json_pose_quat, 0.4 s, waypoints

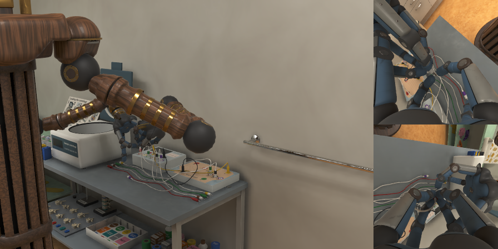R 524 -18 227, 2 70 -71, 71 48 51, 5, tips 0 -11 178, 11 1 178, 1 13 178, -14 0 178. L 524 9 198, 0 -71 -71, -100 1 0, 11, tips 0 15 163, 138 0 165, 0 -16 163, -145 0 159. Base. Camera -650 -1413 755, 71 66 -24, 68 -73 -1
{"right": {"position": [0.524, -0.018, 0.227], "rotation": [0.137, -0.362, -0.850, -0.356], "gripper": 0.005, "thumb": [0.000, -0.011, 0.178], "index": [0.011, 0.001, 0.178], "middle": [0.001, 0.013, 0.178], "ring": [-0.014, 0.000, 0.178]}, "left": {"position": [0.524, 0.009, 0.198], "rotation": [0.270, 0.651, -0.656, 0.270], "gripper": 0.011, "thumb": [0.000, 0.015, 0.163], "index": [0.138, 0.000, 0.165], "middle": [0.000, -0.016, 0.163], "ring": [-0.145, 0.000, 0.159]}, "base": [0.000, 0.000, 0.000]}

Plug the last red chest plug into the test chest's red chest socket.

{"right": {"position": [0.524, -0.024, 0.227], "rotation": [0.138, -0.362, -0.850, -0.357], "gripper": 0.000, "thumb": [0.000, 0.024, 0.149], "index": [-0.036, 0.000, 0.132], "middle": [0.000, -0.036, 0.132], "ring": [0.033, 0.000, 0.134]}, "left": {"position": [0.524, 0.027, 0.194], "rotation": [0.270, 0.651, -0.657, 0.268], "gripper": 0.012, "index": [0.149, 0.000, 0.154]}}
